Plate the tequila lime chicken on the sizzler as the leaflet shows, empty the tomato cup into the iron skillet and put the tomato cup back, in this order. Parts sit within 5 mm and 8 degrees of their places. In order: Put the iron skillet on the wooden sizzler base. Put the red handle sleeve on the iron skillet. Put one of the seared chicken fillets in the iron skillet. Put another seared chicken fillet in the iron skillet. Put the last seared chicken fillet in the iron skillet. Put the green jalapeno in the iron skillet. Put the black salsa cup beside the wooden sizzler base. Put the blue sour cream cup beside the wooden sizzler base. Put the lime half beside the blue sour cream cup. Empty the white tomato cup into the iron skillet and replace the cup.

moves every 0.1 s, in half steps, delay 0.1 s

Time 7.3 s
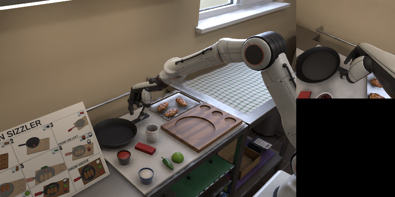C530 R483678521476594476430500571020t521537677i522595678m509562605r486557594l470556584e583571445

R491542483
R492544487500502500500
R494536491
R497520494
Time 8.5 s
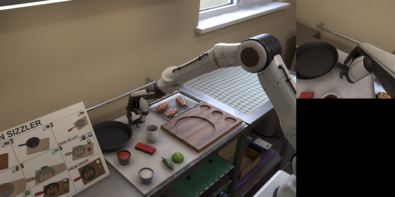C530 R482684519476594477431500572020t521537677i522595678m509562605r486557594l470556584e582572445

R512460508
R509472506
R505486503
hold
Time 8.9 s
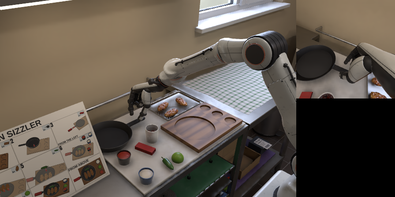C530 R483677520476594477431500572020t521537677i522595678m509562605r486557594l470556584e584570444

R502498498
hold
R502498498
R492498489
R482502477
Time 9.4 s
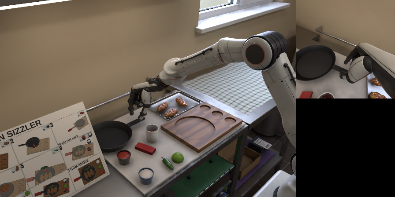C530 R483677519476594476431501572020t521537677i522595678m509562605r486557594l470556584e583570444

R474516468
R472532466
R477542474500498498500
R485542484
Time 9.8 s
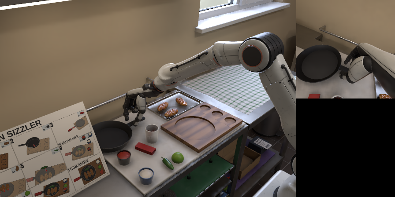C530 R477684513477594476430501572020t521537677i522595678m509562605r486557594l470556584e579572443

R492528491
R499514496
R502504498
hold
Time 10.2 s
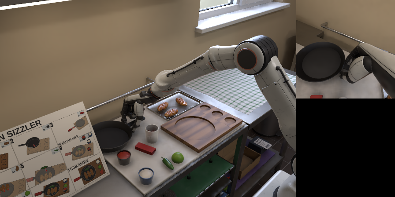C530 R476689512477594476430502572020t521537677i522595678m509562605r486557594l470556584e578573444

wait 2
Rt500507500i500495500
hold
Rt500506500i500495500
Rt500505500i500495500
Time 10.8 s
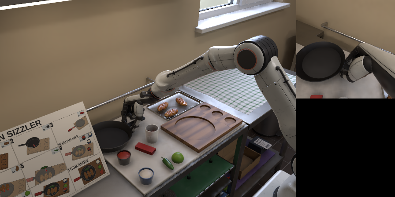C530 R476689512477594476430501572012t522543677i522591678m509562605r486557594l470556584e578573444

Rt499505500i500495500
Rt500505500i501494500
Rt500505500i501494500
Rt500505500i500499500
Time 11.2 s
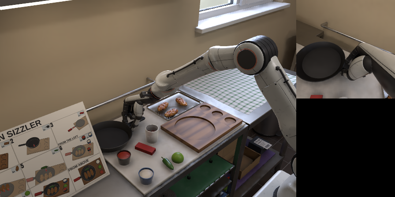C530 R476689512477594476430501572004t521549677i522586679m509562605r486557594l470556584e578573444

R502500498t500501499i500497499
Rt501511496i502486496m500500498r500501498l500500499
Rt502522492i504475491m500499495r500500496l500500496
R502496500t503530488i505469487r500500496l501501496
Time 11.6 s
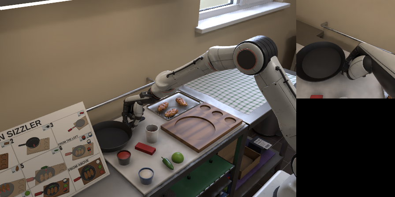C530 R475689512477594476430502572000t522552676i522583678m509562604r486557593l470556583e577574444

R502486498m500500495r500500496l501501496
R500468498t503525490i505477490m500500495r500500496l501501497
R500448498500500502500i504480492m500500496r500501496l501501497
R497426496501500504500i503480491m500500496r500501496l500501497
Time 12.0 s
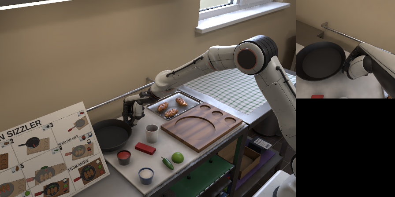C530 R475687511478594476430502572000t523558675i527576676m509562597r486557586l470557578e579572442

R497410494501492504500i500478490m500500496r500501496l500501497
R499402492499482504500m500500496r500501497l500501497
R501424494495482505500t502523490m500501496r499502498l500501498
R504458497493490505500
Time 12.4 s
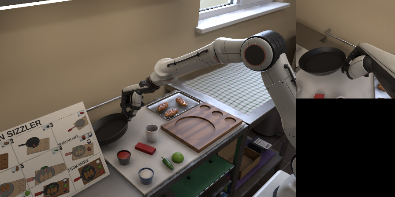C530 R475671510480595477425500566000t523559674i524578677m509562592r486559581l470559573e582567439

Rt501520492m500502498r499502499
hold
R502488500495500507500
R502488500494500509500
